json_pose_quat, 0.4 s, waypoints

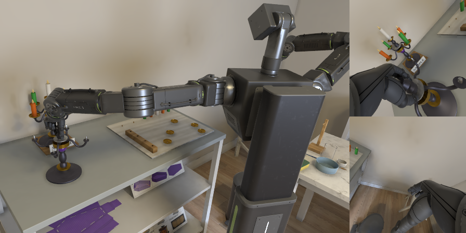R 481 -300 1185, 0 0 -100, 100 0 0, 81, tips 13 -10 103, 18 89 104, 3 90 105, -11 90 102, -24 88 86. L 186 764 1006, -2 -1 -100, -93 -36 2, 28, tips 16 -19 104, 21 -60 105, 5 -59 105, -8 -33 49, -18 -34 44. Base. Camera -803 595 1543, 87 -25 -42, -24 -97 9
{"right": {"position": [0.481, -0.300, 1.185], "rotation": [0.000, -0.707, -0.707, 0.001], "gripper": 0.081, "thumb": [0.013, -0.010, 0.103], "index": [0.018, 0.089, 0.104], "middle": [0.003, 0.090, 0.105], "ring": [-0.011, 0.090, 0.102], "little": [-0.024, 0.088, 0.086]}, "left": {"position": [0.186, 0.764, 1.006], "rotation": [0.010, 0.824, -0.566, -0.007], "gripper": 0.028, "thumb": [0.016, -0.019, 0.104], "index": [0.021, -0.060, 0.105], "middle": [0.005, -0.059, 0.105], "ring": [-0.008, -0.033, 0.049], "little": [-0.018, -0.034, 0.044]}, "base": [0.000, 0.000, 0.000]}

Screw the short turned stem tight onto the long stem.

{"right": {"position": [0.482, -0.300, 1.184], "rotation": [0.001, -0.707, -0.707, 0.000]}, "left": {"position": [0.188, 0.762, 1.009], "rotation": [-0.001, 0.983, -0.182, 0.002], "gripper": 0.029, "thumb": [0.016, -0.020, 0.104], "index": [0.020, -0.060, 0.105], "middle": [0.005, -0.060, 0.105], "ring": [-0.008, -0.033, 0.050], "little": [-0.018, -0.034, 0.045]}, "base": [0.000, 0.000, 0.001]}
